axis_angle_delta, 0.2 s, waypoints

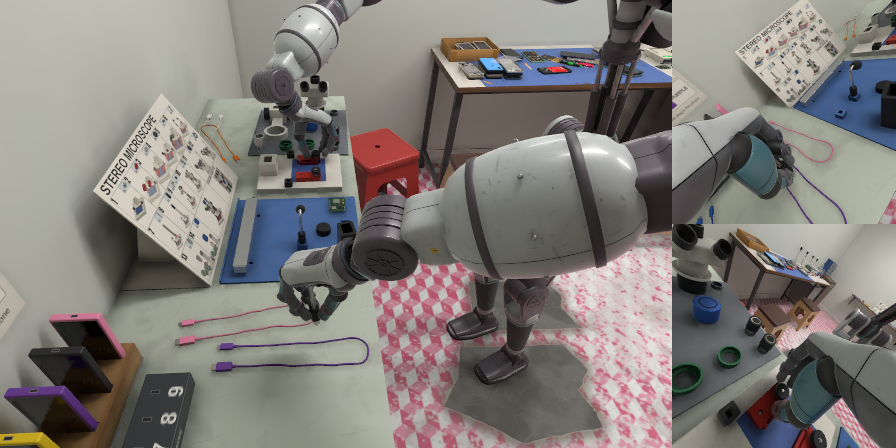R 604 -326 860, 0 2 -100, -99 -14 -1, 31, tips 21 32 153, 34 83 154, 9 84 154. L 778 271 913, 0 0 -100, -78 63 0, 5, tips 21 -44 152, 34 -67 154, 9 -71 153. Base. Camera 881 694 1478, -24 -72 -65, -95 32 -1

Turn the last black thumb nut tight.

right position: 0.0 -0.1 0.0; rotation: -0.63 0.09 0.77 2.2; thumb: 0.0 0.1 0.0; middle: 0.0 -0.1 0.0
left position: 0.0 -0.1 -0.1; gripper: 0.0; thumb: 0.3 -2.3 -0.8; index: -0.3 1.3 -0.6; middle: -0.1 1.3 -0.6
base: 0.0 0.0 0.0
